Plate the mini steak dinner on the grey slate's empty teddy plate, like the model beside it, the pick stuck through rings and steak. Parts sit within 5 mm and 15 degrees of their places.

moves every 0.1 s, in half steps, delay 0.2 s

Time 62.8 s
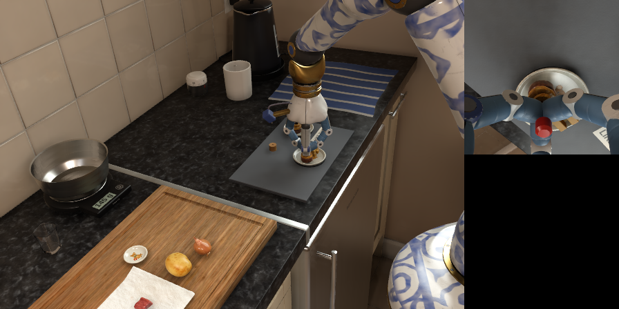C534 R527655482500600500519500598000t500494632i507504632m494503632e557548421

Rt500498500i502501500m498501500
Rt500497500i502501500m498501500
Rt500494500i505503500m495503500
Rt500492500i507504500m493505500
Ri506503500
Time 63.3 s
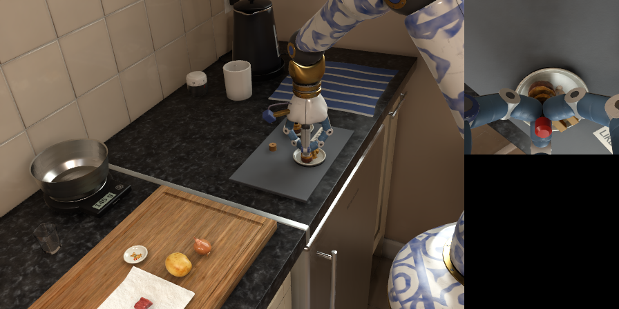C534 R527655482500600500519500598003t500491632i509505632m492504632e557548421

hold
Rt500498500
Rt500499501
hold
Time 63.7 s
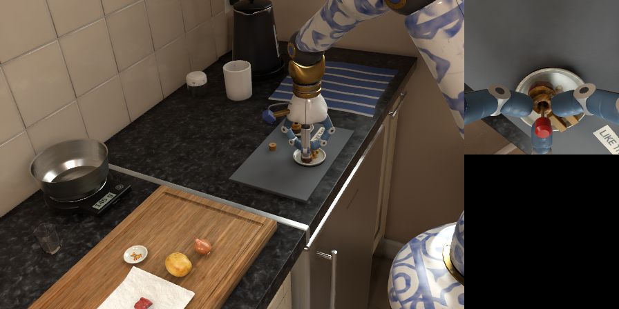C534 R527655482500600500519500598018t500483632i515509632m485509632e557548421

hold
R499490502
R501480503
R501466503
R500460500
R498466499
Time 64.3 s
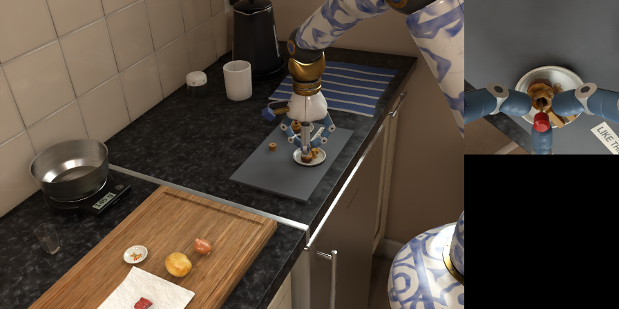C534 R527653483500600500519500598019t500482633i516509633m485509633e557547420

R500478500
R502490501
hold
hold
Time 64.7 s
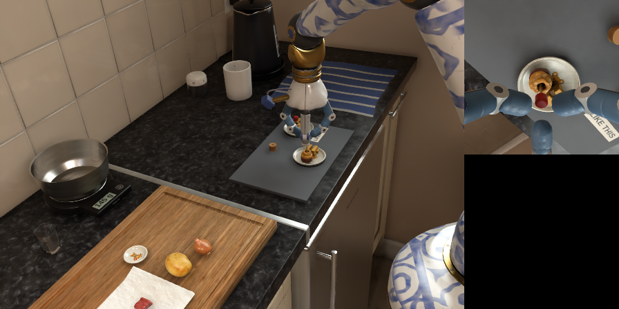C534 R527647483500600500519500598020t500482633i516509633m485509633e560545419

hold
Rt500505500i496497500m504497500
hold
Rt500505500i496498500m504497500
Rt500505500i495498500m504498500
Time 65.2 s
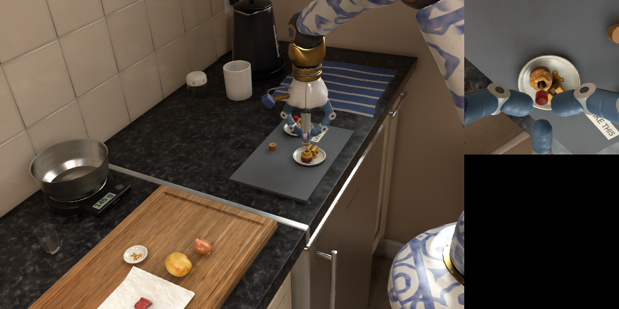C534 R528646482500600500519500598015t500485633i514508633m486508633e560545418

Rt500505500i496498500m504498500
Rt500505500i496497500m505498500
Rt500505500i496497500m505497500
Rt500504500i495497500m505497500
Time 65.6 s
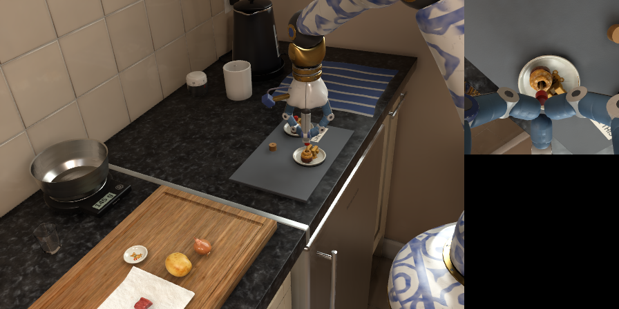C534 R528646482500600500519500598004t500491633i509505633m491505633e560545418

R500502500t500502499i498499499m502499499
R500506500t500504497i496498496m504497496
R498512499i496497496m505497496
R498516499
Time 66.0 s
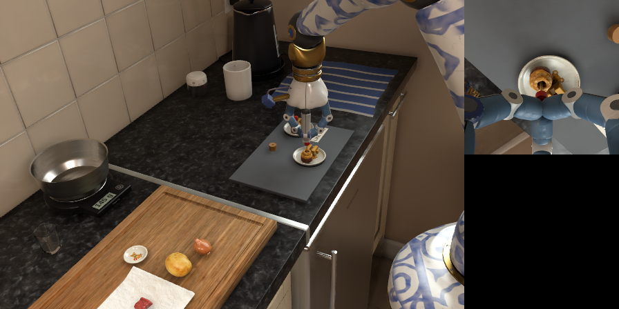C534 R527647482500600500519500598000t500493634i507504634m493504634e560545419

R500518500
R500518500t500504498
R500522500t500510494i488493491m513492490
R498524499t500516487i480488481m520488480
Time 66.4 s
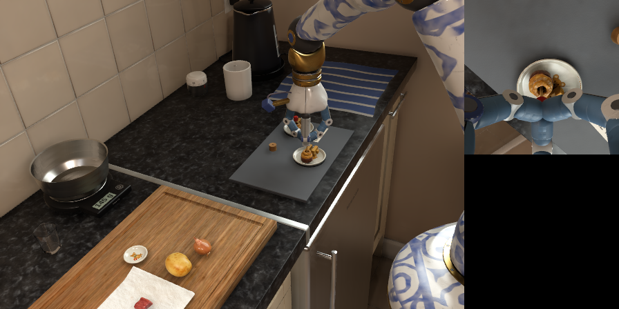C534 R527649482500600500519500598000t500494632i507504632m494504633e559546419

R498522499t500519484i476486475m524485474
R498518499i477486476m523485475e487506500
hold
hold
